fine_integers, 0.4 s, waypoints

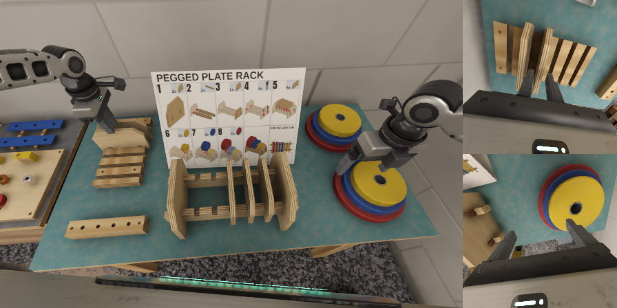R 383 -301 158, 0 0 -100, 15 -99 0, 100. L 502 400 127, 0 0 -100, -99 -14 0, 25. Base. Head 4 56. Camera 111 5 593, 56 4 -83, 7 -100 0
38293,-30070,15781,-31325,-2306,-30,10033,50172,40043,12680,23764,-20546,69,2458,0,0,0,693,9787

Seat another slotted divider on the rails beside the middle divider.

38297,-30071,15784,-31324,-2306,-31,10033,50030,40063,8508,23782,-20534,65,2458,-13,0,1,686,9767
